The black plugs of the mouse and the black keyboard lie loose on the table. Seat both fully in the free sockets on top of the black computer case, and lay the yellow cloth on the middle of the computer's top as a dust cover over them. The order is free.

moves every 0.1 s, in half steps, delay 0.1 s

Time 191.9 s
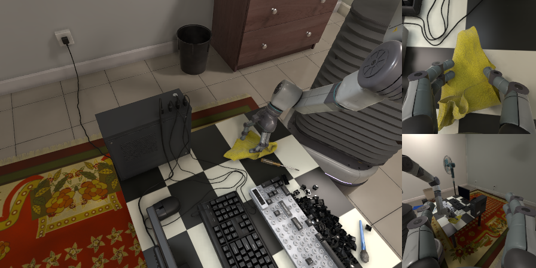C552 R551546553472507404404497528126t500425646i512574647m488574647e649574574 L555699395457585469455510589053t500536645i512465647m488465646e598579353

L499510499
L499510499
L499510499
L499512499
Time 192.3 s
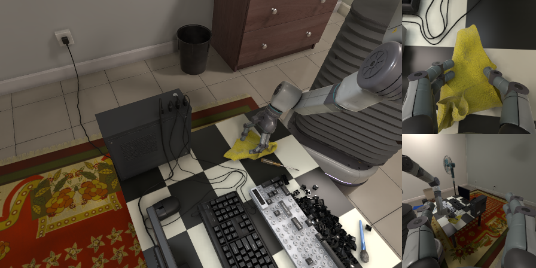C552 R551546553472507404404497528126t500425646i512574647m488574647e649574574 L555700395457585469455510589053t500536645i512465647m488465646e599580354

L499512501
L499510501500498500500
L499510501
L499510499
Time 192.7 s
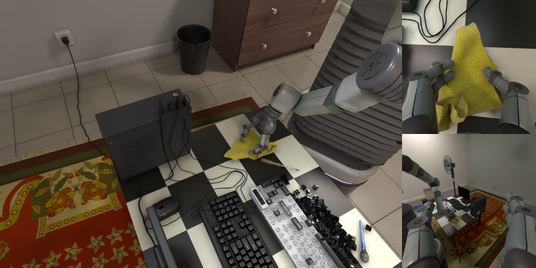C552 R551546553472507404404497528126t500425646i512574647m488574647e649574574 L555702395457585469454510588053t500536645i512465647m488465646e599582355

L499510499
L499510499
L497512500
hold
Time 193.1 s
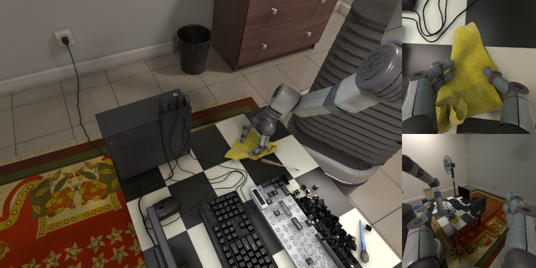C552 R551546553472507404404497528126t500425646i512574647m488574647e649574574 L555703395457585469454510588052t500535645i512465647m488466646e599582355

L499502499
hold
hold
hold
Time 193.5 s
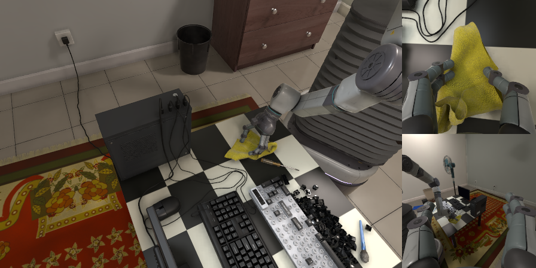C552 R551546553472507404404497528126t500425646i512574647m488574647e649574574 L555703395457585469454510588053t500535645i512465647m488465646e599582355

hold
Lt500501500
L499506499
L497508500497502500500
L497510500t500501501
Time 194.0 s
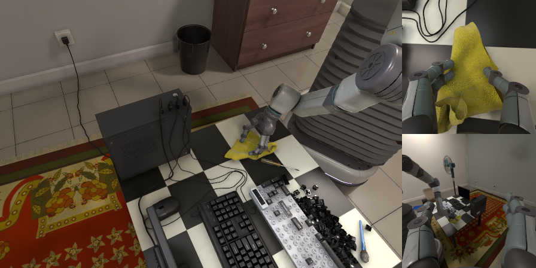C552 R551546553472507404404497528126t500425646i512574647m488574647e649574574 L555703395457585469454510588053t500535645i512465647m488465646e599582355

hold
hold
Lt500503501
hold
hold
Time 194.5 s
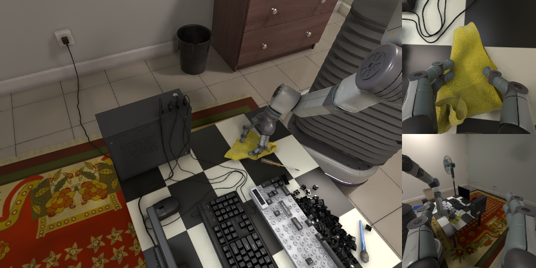C552 R551546553472507404404497528126t500425646i512574647m488574647e649574574 L555703395457584469455510589052t500534645i512465647m488465646e599583355

L499506499
L499504499t500504501
L499504499
hold
Lt500503500
hold
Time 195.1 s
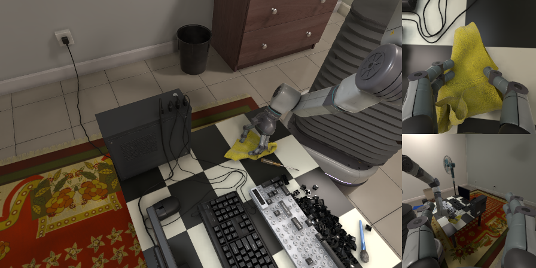C552 R551546553472507404404497528126t500425646i512574647m488574647e649574574 L555703395457584468455510589053t500536646i512465647m488465646e599582355

Lt500498500i500503500m500503500
L499506501499502499500t500495500i500505500m500505500
hold
L499506499497504497500t500494500i500505500m500505500
L499504499497504497500t500494500i500505500m500505500
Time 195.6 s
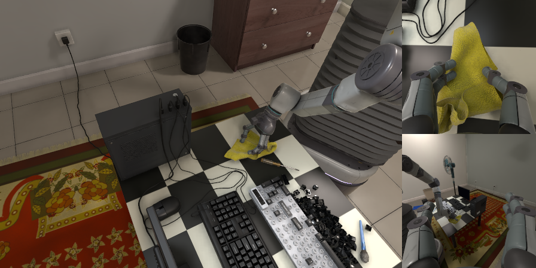C552 R551546553472507404404497528126t500425646i512574647m488574647e649574574 L555703395457584468456511589047t500533646i512469647m488469646e599583355

L499506499497504497500i500505500m500505500
L499506499497506497500t500494499i500505500m500505500
L499506499497506497500t500494500i500505500m500505500
L501506499496506496500t500494500i500505500m500505500
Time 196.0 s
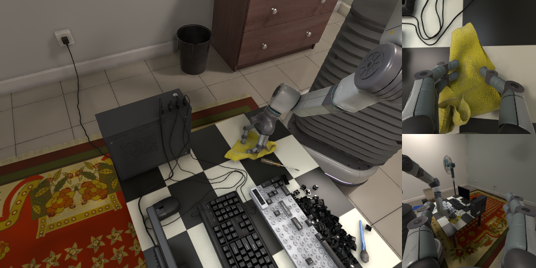C552 R551546553472507404404497528126t500425646i512574647m488574647e649574574 L555703395457585468460513590035t500527646i512475647m488474646e599582355

L500504500497504497500t500495500i500505500m500505500
Lt500495500i500505500m500505500
Lt500495500i500505500m500505500
L499504499t500495500i500505500m500505500
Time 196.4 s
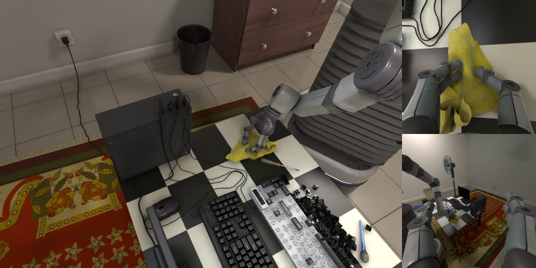C552 R551546553472507404404497528126t500425646i512574647m488574647e649574574 L555703395457585468462515591024t500521646i512480647m488480647e598582356

Lt500495500i500505500m500505500
Lt500495500i500505500m500505500
Lt500495500i500505500m500505500
Lt500495500i500505500m500505500
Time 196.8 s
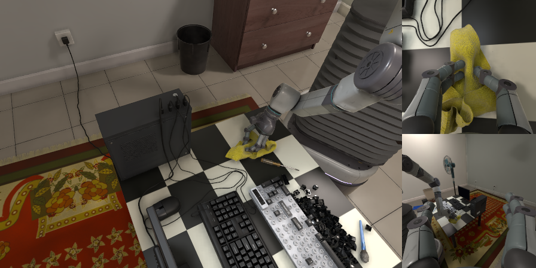C552 R551546553472507404404497528126t500425646i512574647m488574647e649574574 L555703395457585468462515591013t500516646i512486647m488484647e598582355

Lt500495500i500505500m500505500
Lt500494500i500505500m500506500
Lt500494500i500505500m500506500
Lt500494500i500505500m500506500
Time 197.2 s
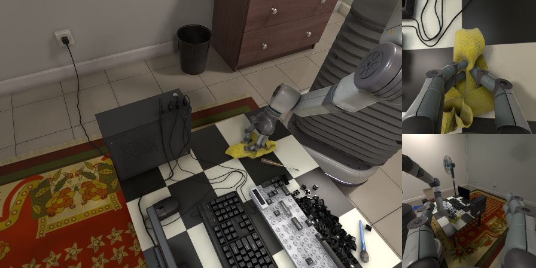C552 R551546553472507404404497528126t500425646i512574647m488574647e649574574 L555703395457585468462515591003t500510646i512491647m488488647e598582355

Lt500494499i500506499m500507499
Lt500493499i500507499m500502499
Lt500497499i500508499
Lt500496498i500504498m500504498
Lt500486493i500511495m500512496
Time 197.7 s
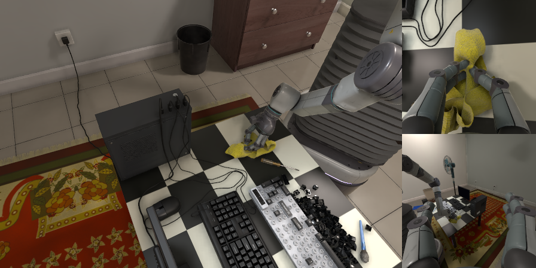C552 R551546553472507404404497528126t500425646i512574647m488574647e649574574 L555703395457585468462515591000t500508647i512493648m488489647e598582355

Lt500476487i500518490m500520492
Lt500470481i500524486m500524488
Li500524487
Lt500472482
hold
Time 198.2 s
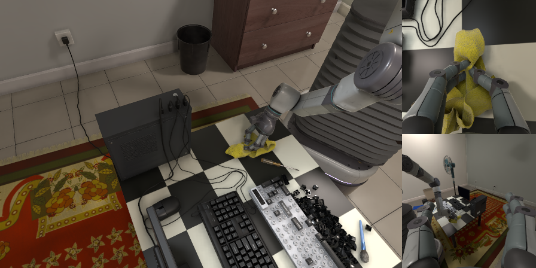C552 R551546553472507404404497528126t500425646i512574647m488574647e649574574 L555703395457585468462515591000t500506646i512493648m488492647e598582355

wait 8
L499502501
L499482501
L497460503
L496446504
L494442503501498501500
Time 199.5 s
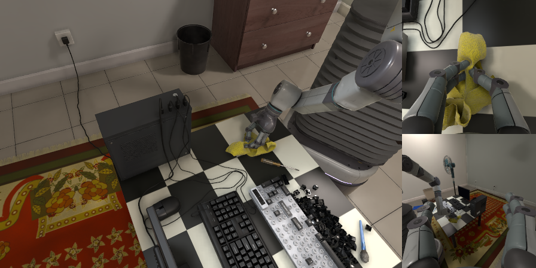C552 R551546553472507404404497528126t500425646i512574647m488574647e649574574 L555698395457585468462515591000t500506646i512493648m488492647e597579353

L493440501
L493442501503498503500
L493442501501496504500
L491442502501494504500
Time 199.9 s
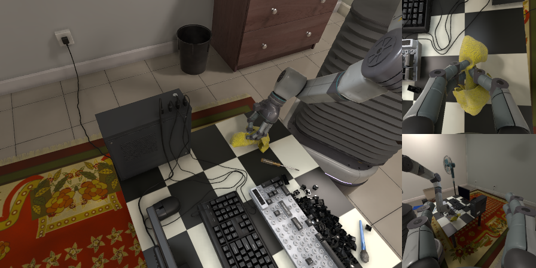C552 R551546553472507404404497528126t500425646i512574647m488574647e649574574 L554685396456584469461513591000t500506646i512493648m488492647e593569349

L491444502503494503500
L490444501504494504500
L492442500504494504500
L493442501504496504500
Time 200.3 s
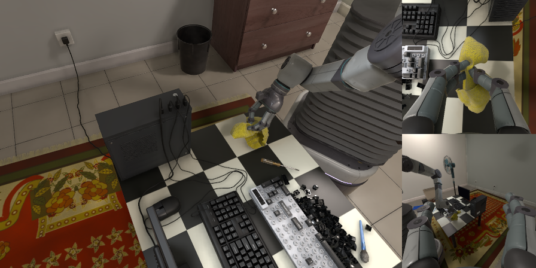C552 R551546553472507404404497528126t500425646i512574647m488574647e649574574 L552672396455584469456510589000t500506646i512493648m488492647e589560345

L491442502503496503500
L490444501503494503500
L490442501503494506500
L490442501503496506500
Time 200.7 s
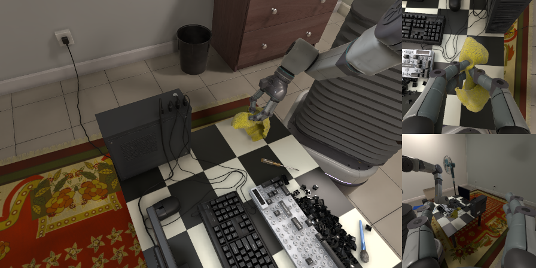C552 R551546553472507404404497528126t500425646i512574647m488574647e649574574 L551659397453583469453506588000t500506646i512493648m488492647e585548344

L493444501503496503500
L493444501503494503500
L490446501503494503500
L490454501503496503500
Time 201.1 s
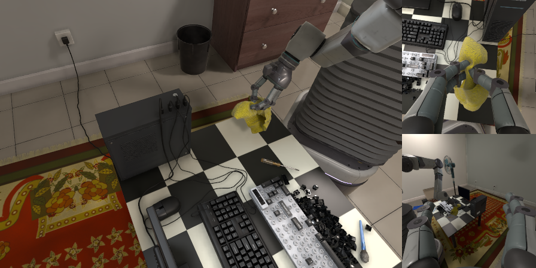C552 R551546553472507404404497528126t500425646i512574647m488574647e649574574 L550646397452582470450502586000t500506646i512493648m488492647e580534345

L494474500
hold
hold
hold
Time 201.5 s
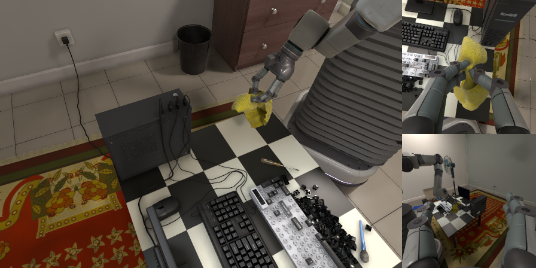C552 R551546553472507404404497528126t500425646i512574647m488574647e649574574 L549639397451582470448501586000t500505646i512493648m488492647e578526346

hold
hold
L496504501
hold
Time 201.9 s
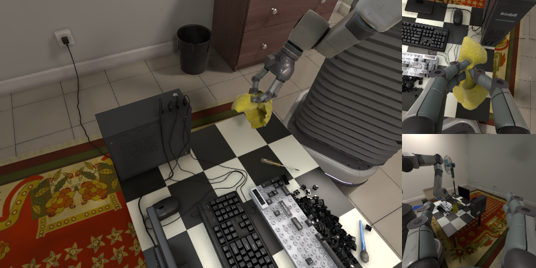C552 R551546553472507404404497528126t500425646i512574647m488574647e649574574 L549639397451582470448501586000t500505646i512493648m488492647e578526346

hold
hold
hold
hold
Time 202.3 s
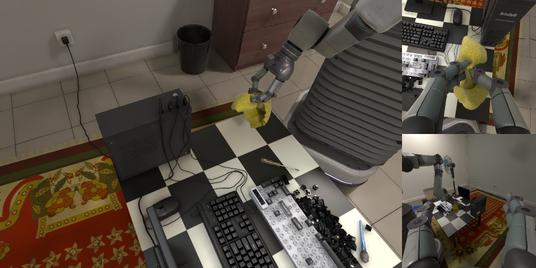C552 R551546553472507404404497528126t500425646i512574647m488574647e649574574 L549639397451582470448501586000t500505646i512493648m488492647e578526346

hold
hold
hold
hold
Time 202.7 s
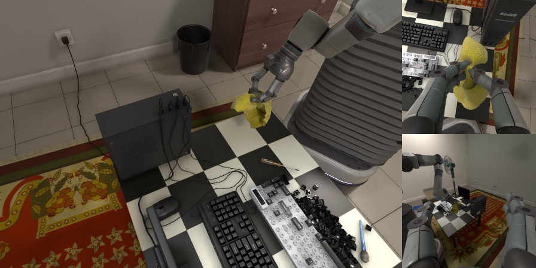C552 R551546553472507404404497528126t500425646i512574647m488574647e649574574 L549639397451582470448501586000t500505646i512493648m488492647e578526346

hold
hold
hold
hold
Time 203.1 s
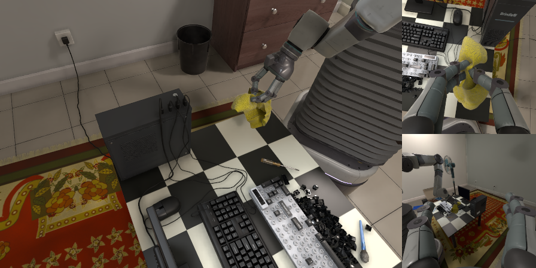C552 R551546553472507404404497528126t500425646i512574647m488574647e649574574 L549639397451582470448501586000t500505646i512493648m488492647e578526346

hold
hold
hold
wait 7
L507526507497500497500
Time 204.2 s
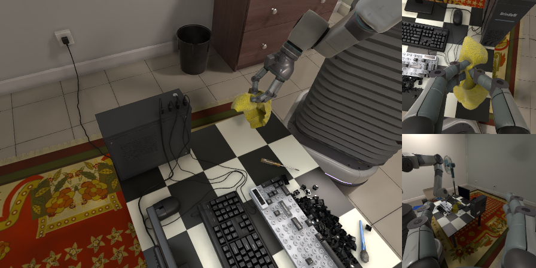C552 R551546553472507404404497528126t500425646i512574647m488574647e649574574 L549639397451582470448501586000t500505646i512493648m488492647e578526346

L516548515496502493500
L519560518495502491500
L519562521495502491500
L522566521495502491500
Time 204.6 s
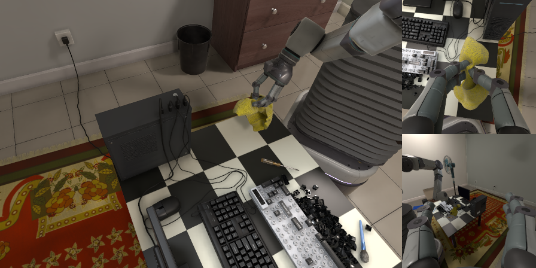C552 R551546553472507404404497528126t500425646i512574647m488574647e649574574 L552648400455583467449506586000t500505646i512493648m488492647e581539344

L520564519495502491500
L520564519495502491500
L520566519496502493500
L516568515497502494500
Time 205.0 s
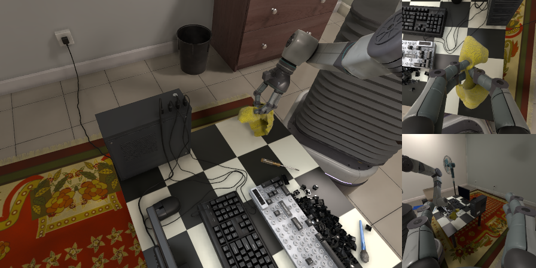C552 R551546553472507404404497528126t500425646i512574647m488574647e649574574 L557662405459584465451512586000t500505646i512493648m488492647e588559346

L514570509
L508568506499502499500
L504572502
L495570494
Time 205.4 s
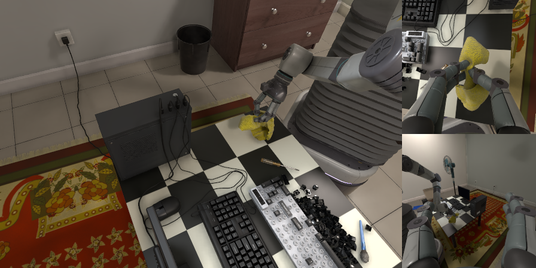C552 R551546553472507404404497528126t500425646i512574647m488574647e649574574 L560676407461585464452515587000t500505646i512493648m488492647e593572350

L486566488
L477564481
L471560475
L467558473
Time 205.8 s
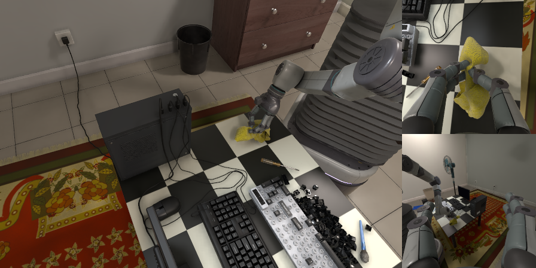C552 R551546553472507404404497528126t500425646i512574647m488574647e649574574 L557689403461584464452515587000t500505645i512493648m488492647e596579354

L467556473
L470550476
L477540481
L485524490
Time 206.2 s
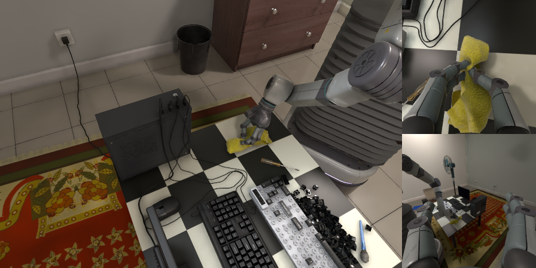C552 R551546553472507404404497528126t500425646i512574647m488574647e649574574 L550700398461585464452515587000t500505645i512493648m488492647e596583357

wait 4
L499504499
hold
L500504500
L500504500
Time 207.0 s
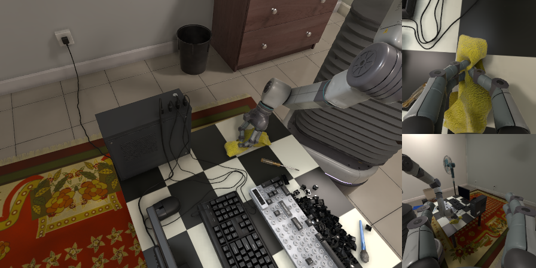C552 R551546553472507404404497528126t500425646i512574647m488574647e649574574 L550702397461585464452515587000t500505645i512493648m488492647e596584358

hold
hold
Lt500474483i500523487m500522489
L500504500501500499500t500487491i500511493m500511494
Lt500513499i500487498m500488499
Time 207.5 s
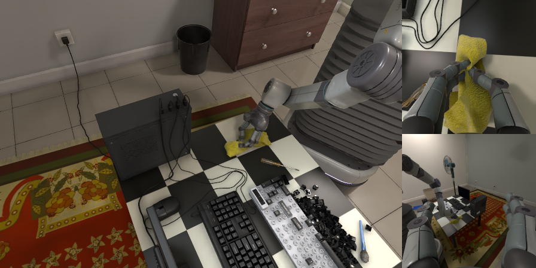C552 R551546553472507404404497528126t500425646i512574647m488574647e649574574 L550702397461585464452515587000t500505645i512493648m488492647e596584358

Lt500527501i500473499m500474500
L497504500t500534501i500472500m500474501
Lt500527501i500475501m500476501
Lt500514500i500488500m500488500
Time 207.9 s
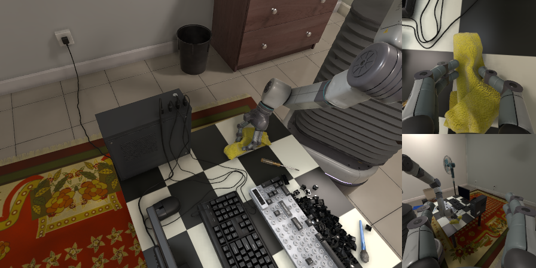C552 R551546553472507404404497528126t500425646i512574647m488574647e649574574 L550702397461585465452514587044t500531646i512470647m488470647e596584358

Lt500504500m500495500
hold
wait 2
L499500501
L500480500
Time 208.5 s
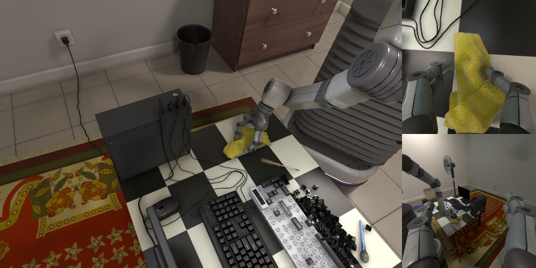C552 R551546553472507404404497528126t500425646i512574647m488574647e649574574 L550702397461585465452514587060t500539646i512462647m488462647e596584358

L497460497
L489450494
L480450494503498503500
L471452489505496506500
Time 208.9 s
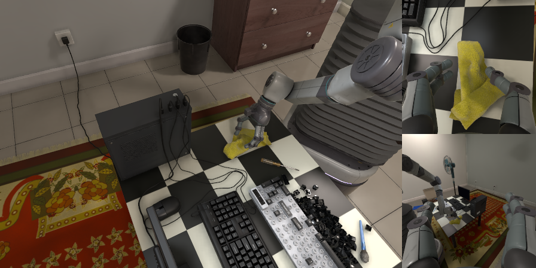C552 R551546553472507404404497528126t500425646i512574647m488574647e649574574 L549693397461585465452514587060t500539646i512462647m488462647e594579354

L464460484508496506500
L455468481510496507500
L453472481510496507500
L455478481508496509500
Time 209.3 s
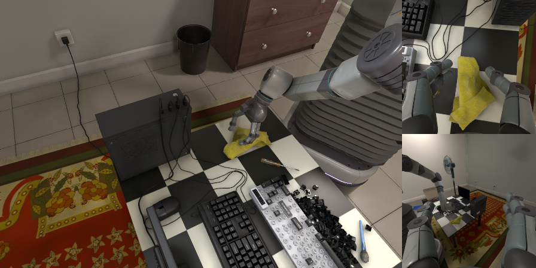C552 R551546553472507404404497528126t500425646i512574647m488574647e649574574 L540684394457585469449506586060t500539646i512462647m488462647e591569350

L467484485507498507500
L478492491
hold
L497504500
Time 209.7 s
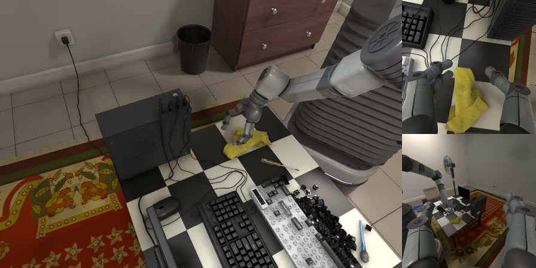C552 R551546553472507404404497528126t500425646i512574647m488574647e649574574 L535680391454584472448500585060t500539646i512462647m488462647e589564348

hold
L499504501500502500500t500497500i500503500m500503500
L507506510500514500500i500502500
L515506522499526499500t500488498i500509499m500509499
L517506528497532497500t500497500i500503500m500503500
L519508529497534497500t500490498i500508499m500508499
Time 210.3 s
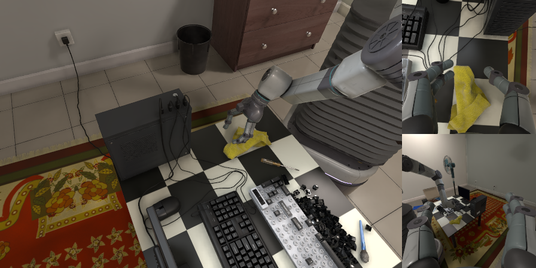C552 R551546553472507404404497528126t500425646i512574647m488574647e649574574 L536680393451584476456501590053t500535646i512465647m488465647e589564348

L520510528497536497500t500503500i500499500m500499500
L519510529497536497500
L519508529497534497500t500505501
L519508529497534497500t500502501
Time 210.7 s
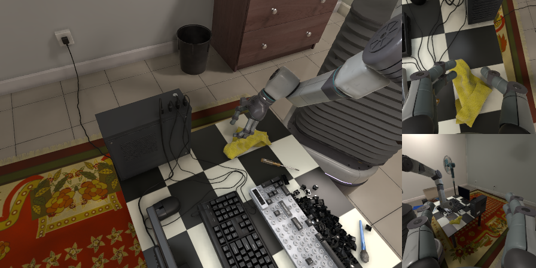C552 R551546553472507404404497528126t500425646i512574647m488574647e649574574 L541681400448585487481504598046t500532645i512468646m488469646e589563347

L519508529497536497500
L517508528497536497500
L517508528497536497500
L517512528497534497500
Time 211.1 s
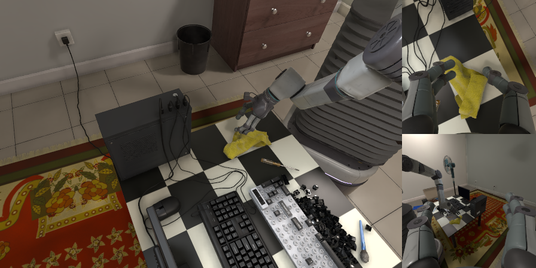C552 R551546553472507404404497528126t500425646i512574647m488574647e649574574 L545682407448585498507506600049t500534646i512467646m488467646e589562347

L517520528497532497500
L516532526497532497500
L512544519499524499500
L507552513500514500500
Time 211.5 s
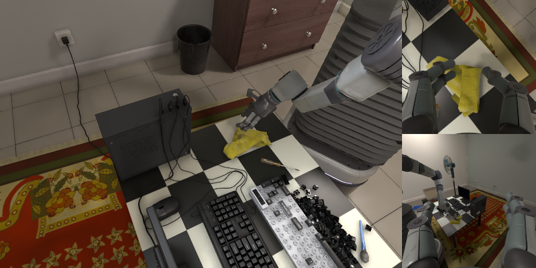C552 R551546553472507404404497528126t500425646i512574647m488574647e649574574 L549686413450586509531508595049t500534646i512467646m488467646e589564348

L503554506500506500500
L499556501e521538514
L499550499e522534512
L499540499
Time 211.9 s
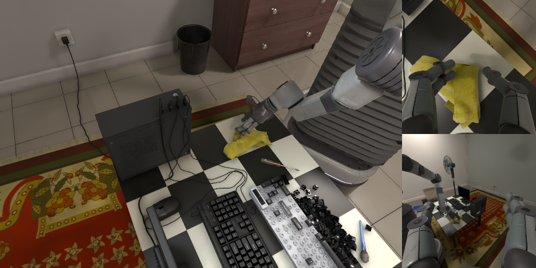C552 R551546553472507404404497528126t500425646i512574647m488574647e649574574 L550697415451586512537509592049t500534646i512467646m488467646e593573351

L499526499
L497512500
hold
hold
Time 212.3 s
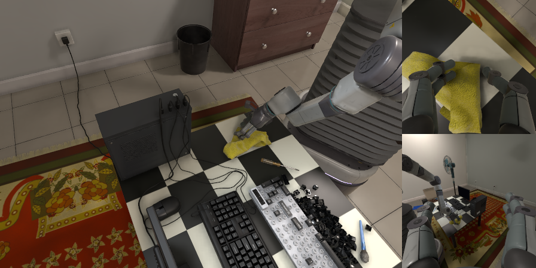C552 R551546553472507404404497528126t500425646i512574647m488574647e649574574 L550702414451586512537509592049t500534646i512467646m488467646e595577353

hold
L504502499499502499500t500495500i500504500m500505500
L509502498499504499500
L507504499499504499500t500495500i500504500
L503504500497504500500t500495500i500504500m500505500
